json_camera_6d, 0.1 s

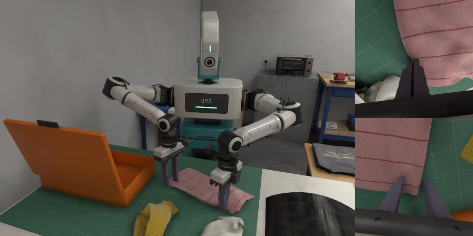R -26 263 1073, 4 94 33, -67 27 -69, 41. L 162 316 921, -2 93 37, 66 -27 70, 2. Base. Camera 629, -1 -94 -34
{"right": {"position": [-0.026, 0.263, 1.073], "rotation": [0.742, 0.188, -0.644, -0.669, 0.269, -0.693], "gripper": 0.041}, "left": {"position": [0.162, 0.316, 0.921], "rotation": [-0.748, -0.263, 0.609, 0.663, -0.266, 0.700], "gripper": 0.002}, "base": [0.000, 0.000, 0.000]}

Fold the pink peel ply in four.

{"right": {"position": [-0.022, 0.264, 1.078], "rotation": [0.743, 0.188, -0.642, -0.668, 0.270, -0.693], "gripper": 0.042}, "left": {"position": [0.163, 0.320, 0.923], "rotation": [-0.749, -0.264, 0.608, 0.663, -0.271, 0.698], "gripper": 0.000}, "base": [0.000, 0.000, 0.000]}
